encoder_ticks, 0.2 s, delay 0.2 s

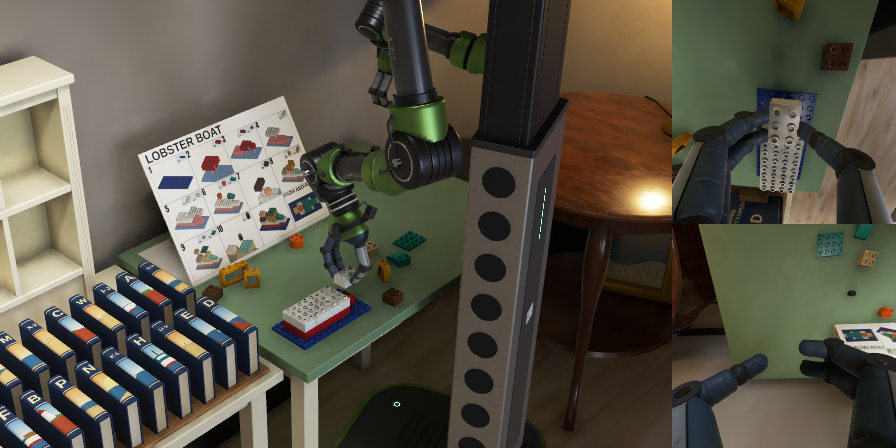R joints 4 -28 127 -41 -103 -88, 260 -305 995, 0 0 -100, 26 97 0, 30, tips 0 -24 130, 12 23 131, -12 23 131. L joints -32 -26 96 8 -106 13, 170 148 819, 4 -1 -100, -95 32 -4, 27, tips 0 22 145, 12 -22 147, -12 -22 146. Torso joints 811. Base. Camera -534 1718 1967, 36 -78 -51, -91 -42 1
2097,1725,3492,1585,873,1052,30,0,-24,130,12,23,131,-12,23,131,1684,1749,3138,2144,837,2194,27,0,22,145,12,-22,147,-12,-22,146,811,0,0,2048

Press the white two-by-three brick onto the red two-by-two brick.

2097,1725,3492,1585,873,1052,30,0,-24,129,12,23,131,-12,23,130,1680,1758,3094,2143,880,2192,10,0,-7,131,12,3,136,-12,3,136,811,0,0,2048
